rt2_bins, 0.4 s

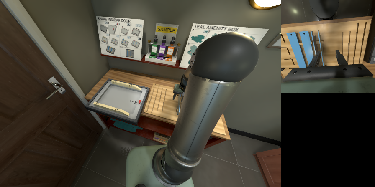R 416 -157 147, 0 1 -100, 36 93 1, 50. Base. Camera 10 145 697, 65 -4 -75, -6 -100 0

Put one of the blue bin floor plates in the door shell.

0 122 104 117 126 128 128 212 128 128 128
